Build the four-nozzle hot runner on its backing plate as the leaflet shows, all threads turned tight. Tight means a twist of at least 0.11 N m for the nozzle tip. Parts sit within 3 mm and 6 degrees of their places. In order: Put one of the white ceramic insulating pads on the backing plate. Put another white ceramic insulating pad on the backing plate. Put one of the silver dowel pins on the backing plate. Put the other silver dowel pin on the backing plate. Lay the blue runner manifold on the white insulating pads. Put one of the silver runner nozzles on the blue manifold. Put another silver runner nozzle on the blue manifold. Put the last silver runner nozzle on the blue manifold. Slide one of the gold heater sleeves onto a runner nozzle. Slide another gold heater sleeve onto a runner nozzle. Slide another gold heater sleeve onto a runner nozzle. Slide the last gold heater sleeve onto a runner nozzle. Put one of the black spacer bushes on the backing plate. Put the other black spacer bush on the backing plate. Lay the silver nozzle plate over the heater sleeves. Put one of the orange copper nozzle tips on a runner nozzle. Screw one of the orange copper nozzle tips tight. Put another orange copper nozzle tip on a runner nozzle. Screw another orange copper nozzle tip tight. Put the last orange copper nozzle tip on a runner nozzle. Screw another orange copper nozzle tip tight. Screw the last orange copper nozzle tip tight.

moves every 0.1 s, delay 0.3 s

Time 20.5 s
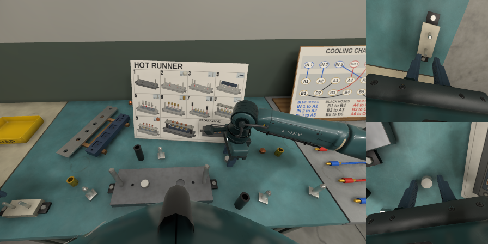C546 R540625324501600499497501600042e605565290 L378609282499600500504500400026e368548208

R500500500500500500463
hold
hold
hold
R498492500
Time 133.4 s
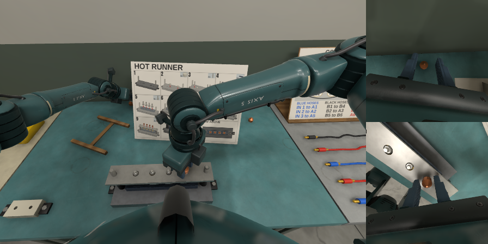C546 R501600301501600499538500592029e573531311 L431618407516571568597500478039e406555301

R501500500500448500500
R500500500500447500500
R500500500500447500500
R500500500500448500500e501500500
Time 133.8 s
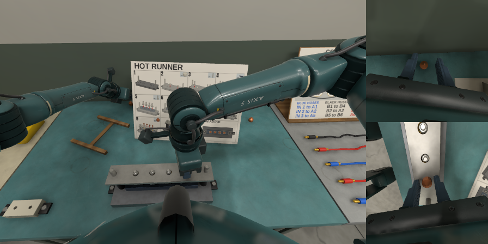C546 R501600301502600500471501596029e573532312 L431618407516571568597500478039e406555301

R500500500500448500500
R500500500500448500500
R500500500500448500500
R500500500500448500500
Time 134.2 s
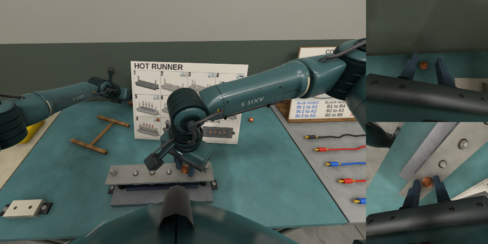C546 R501600301502600500408502538029e573532312 L431618407516571568597500478039e406555301

R500500500500448500500e501499500
R500500500500448500500
R500500500500448500500
R500500500500448500500
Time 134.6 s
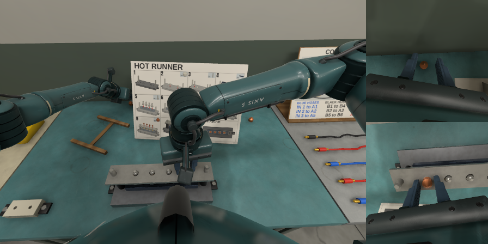C546 R501600301501600500408501461029e573533312 L431618407516571568597500478039e406555300

R500500501500451500500
R500500500500469500500
R500500500
hold
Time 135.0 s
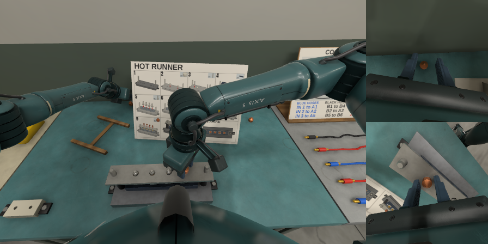C546 R501600301501600500453500412029e573533312 L431618407516571568597500478039e406555301

R500500500500500500471
hold
hold
hold
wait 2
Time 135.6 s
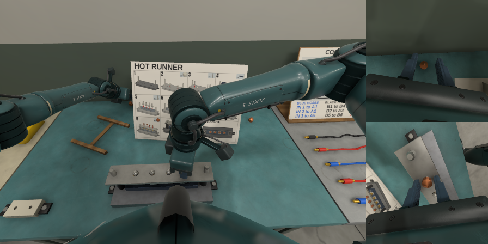C546 R501600301501600500479500402029e574534312 L431618407516571568597500478039e406555301

hold
hold
R500500500500504499500
R500500500500522499500
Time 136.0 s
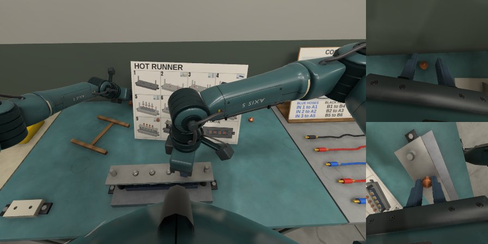C546 R501600301501600500479500402020e574534312 L431618407516571568597500478039e406555301

R500500500500541500500e500498500
R500500500500550500500
R500500500500552500500
R500500500500552500500e501498500
